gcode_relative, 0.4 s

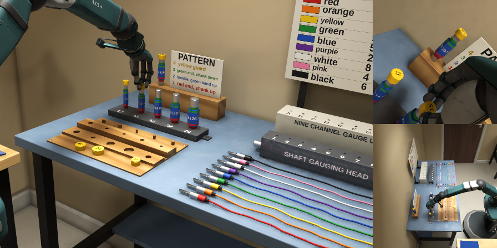R 763 105 115, 6 1 -100, 99 12 6, 12, tips 15 33 124, 24 60 125, 7 59 125. Base. Camera -227 -685 505, 79 49 -38, 55 -84 5

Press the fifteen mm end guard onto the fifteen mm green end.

G91 G1 X0.1 Y-0.2 Z-3.8 A0.0 B0.0 C0.0 S0.0
